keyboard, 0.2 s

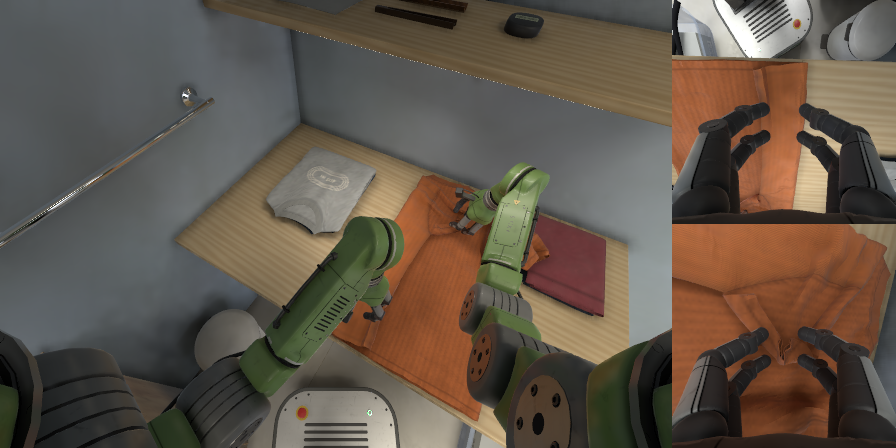R 380 695 514, -14 94 31, 37 -24 90, 32, tips 18 -24 146, 18 23 146, -18 24 147, -18 -24 147. L 55 617 224, 0 100 0, -86 0 51, 32, tips 18 24 147, 18 -24 146, -18 -24 146, -18 24 146. Base. Head 0 54. Camera 748, 0 81 58, 100 0 0

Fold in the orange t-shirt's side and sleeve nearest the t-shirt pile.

R> d6 r12 s4
